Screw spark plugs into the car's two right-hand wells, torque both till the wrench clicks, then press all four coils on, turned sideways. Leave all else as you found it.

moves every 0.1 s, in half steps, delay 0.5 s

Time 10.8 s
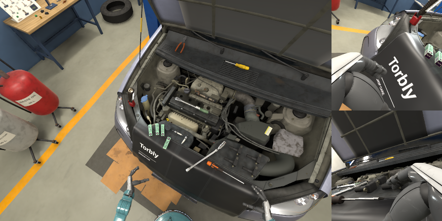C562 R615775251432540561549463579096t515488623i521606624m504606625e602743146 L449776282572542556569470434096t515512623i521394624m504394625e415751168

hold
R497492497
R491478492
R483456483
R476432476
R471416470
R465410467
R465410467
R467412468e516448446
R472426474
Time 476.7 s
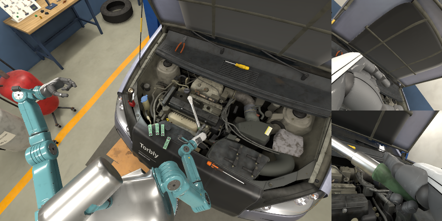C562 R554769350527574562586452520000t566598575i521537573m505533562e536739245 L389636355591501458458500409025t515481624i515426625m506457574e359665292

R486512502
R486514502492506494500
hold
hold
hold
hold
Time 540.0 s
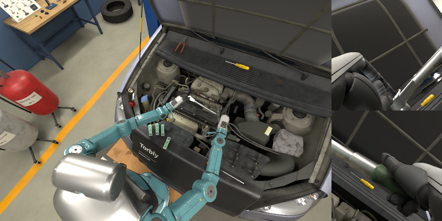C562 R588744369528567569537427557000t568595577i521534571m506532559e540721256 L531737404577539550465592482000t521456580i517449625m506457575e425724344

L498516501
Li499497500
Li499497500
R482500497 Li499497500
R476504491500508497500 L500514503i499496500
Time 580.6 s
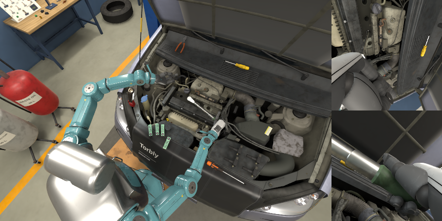C562 R586751363542569559559430540000t566597576i521532572m505532564e518723262 L510684412596472510474404488000t521456580i518453624m506457575e390677381

Re516516488 L500520500e500534506
Re521520487 L499526498e500538506
R500496500e522522486 L497532500e498542507
Re525526486 L500534500e499546508
Re527526485 L500536500e501550507
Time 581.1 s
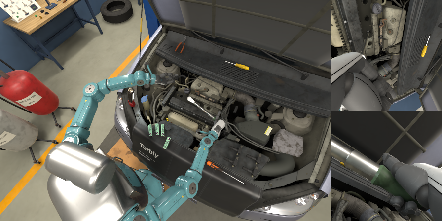C562 R586750363541568560559430539000t566596577i521532571m505533563e519724261 L510686412596473510474404488000t521456580i518453624m506457575e390680381

Re528528486 L500540500e499554508
R499496498e528528489 L498542501e501556510
Re526528490 L500544500e501558510
Re525526492 L500544500e501558510
Re524526495 L499546498e501558510
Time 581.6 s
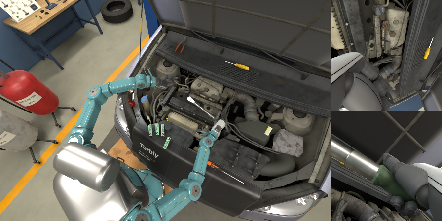C562 R586750363541568560559430539000t566596577i521532571m505533563e524730258 L510693412596473510474404488000t521456580i518453624m506457575e390690383

Re524526495 L499544498e501558510
Re524526497 L500542500e501558510
R499498498e524526497 L500542500e501558510
Re523526499 L499540498e501558510
R497500500e521526500 L499536498e504556510
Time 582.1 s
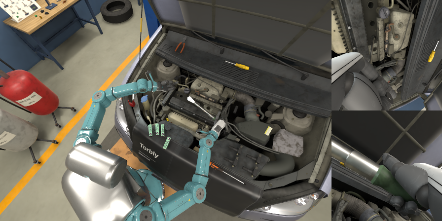C562 R586750363541568560559430539000t566596577i521532571m505533563e531738255 L510705413596473510474404488000t521456580i518453624m506457575e390705386

Re520522501 L499530498e502550509
Re517518501 L499528498e504544507
R499498498e513514502 L497524500e502540506
R499500498e510512502 L497520500e504536505
Re508508503 L500514500e504530502
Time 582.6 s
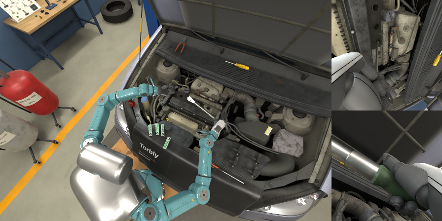C562 R586750363541568560559430539000t566596577i521532571m505533563e537746254 L510717413596473510474404488000t521456580i518453624m506457575e390721388

L499508498e504524502
L499504498e503518500
hold
hold
hold
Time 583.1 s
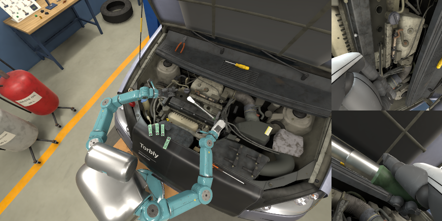C562 R586750363541568560559430539000t566596577i521532571m505533563e541751254 L510723413596473510474404488000t521456580i518453624m506457575e391732390

Lt504496502i498490503m500500502
Lt516484508i498462504m499497520
Lt527469507i501431493m497462549
Lt530459500i507420474m498408537
Lt521458488i508438467m499400506
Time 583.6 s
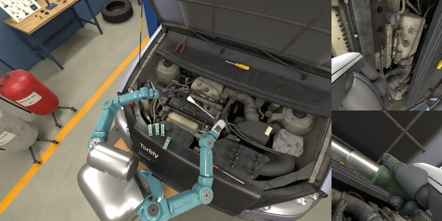C562 R586750363541568560559430539000t566596577i521532571m505533563e542752254 L510724412596472510474404488000t521456580i518453624m506457575e392736390

Lt509469482i509466474
Lt499483487m501478485
Lt496493495i503498498m501497497
Lt499499500i499521513m501513508
Lt504504503i497547515m500537512
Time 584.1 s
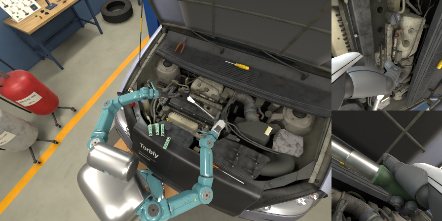C562 R586750363541568560559430539000t566596577i521532571m505533563e542752254 L510725412596472510474404488020t554420589i520377616m503393628e392736390

Lt505506505i497555503m500549507
Lt505505503m500545495
Lt504504502i500515495m500525493
Lt503503502i500505497
Li500503498m500504497
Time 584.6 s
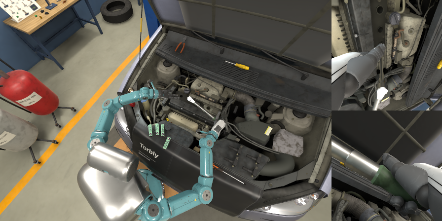C562 R586750363541568560559430539000t566596577i521532571m505533563e542752254 L510725412596472510474404488016t557397574i525371609m505362614e392736390

Lt501501501
L496498490500504500500
L493498474500508500500
L489498454500512500500
L486496435500518500500
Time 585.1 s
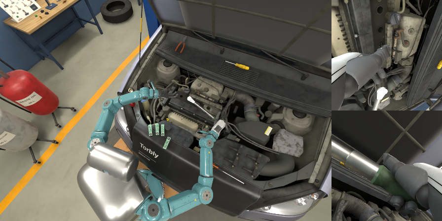C562 R586750363541568560559430539000t566596577i521532571m505533563e542752254 L510725412596472510474404488000t564404579i523418606m505414613e392736390

L486496438500518500500
L489496454500514500500
L495498473500510500500
L498498489
hold
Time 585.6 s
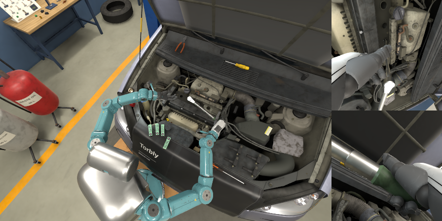C562 R586750363541568560559430539000t566596577i521532571m505533563e542752254 L508724405596473504473404490000t564404580i523420605m505416611e390736390

hold
hold
R497500500496500501500
R494498500495500504500
R494496500495500504500
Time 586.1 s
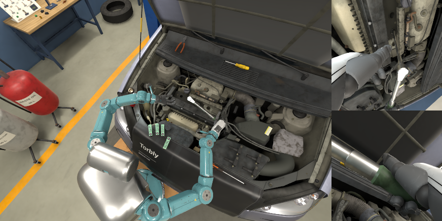C562 R586750363541568560559430539000t566596577i521532571m505533563e542752254 L507724396596473495472404493000t564404580i523420605m505416611e387736390

R493494498495500504500
R496496498495500504500
hold
hold
R496498498502498499500
R496498501507496499500
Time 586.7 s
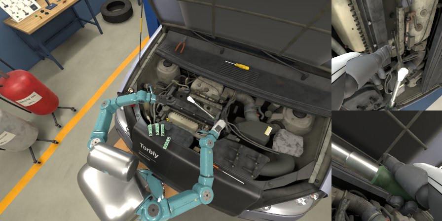C562 R585750363538570560562432540000t567596577i521532571m505533563e542751254 L507724396596473495472404493000t564404580i523420605m505416611e387736390

R496496501508496501500
R494496502508496501500
hold
R496496498502498499500
hold
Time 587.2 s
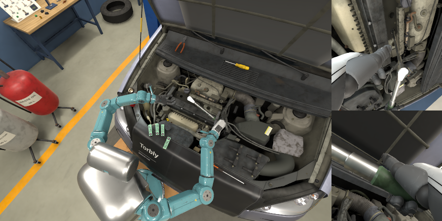C562 R585750363536570561562433541000t567596577i521532571m505533562e542751254 L507724396596473495472404493000t564404580i523420605m505416611e387736390

hold
R494496500504498502500
R493496501508496503500
R494496502511494504500
R494494502511492504500
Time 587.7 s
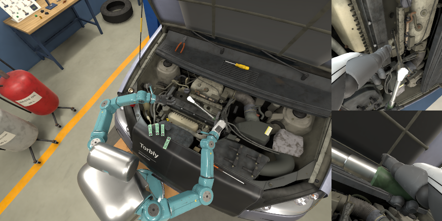C562 R585750364534568565561431539000t567595578i521532570m505533561e542752253 L507724396596473495472404493000t564404580i523420605m505416611e387736390

R493494501
R493494498504498505500
hold
hold
hold
